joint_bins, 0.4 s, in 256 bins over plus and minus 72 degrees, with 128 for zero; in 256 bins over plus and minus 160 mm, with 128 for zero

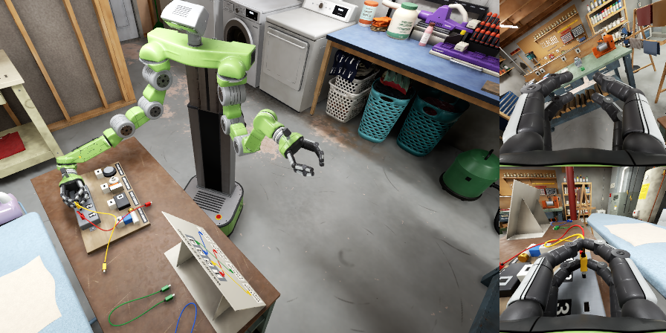R joints 31 25 37 19 118 -96 21, 702 -279 107, 65 76 -5, 76 -65 -1, 0, tips 19 -3 147, 18 6 146, -18 12 146, -18 -9 145. L joints 40 6 70 76 138 83 -134, 495 641 460, 54 83 -10, 71 -52 -48, 29, tips 18 23 147, 18 -23 146, -18 -23 146, -18 23 146. Torso joints 658. Base. Camera 1165 593 1078, -68 -18 -71, -30 95 6

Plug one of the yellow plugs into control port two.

128 130 125 127 130 128 126 0 128 128 128 128 128 128 128 128 128 128 128 128 128 128 128 128 128 128 128 60 128 128 128 128 128 128 128 128 128 128 128 128 128 128 128 128
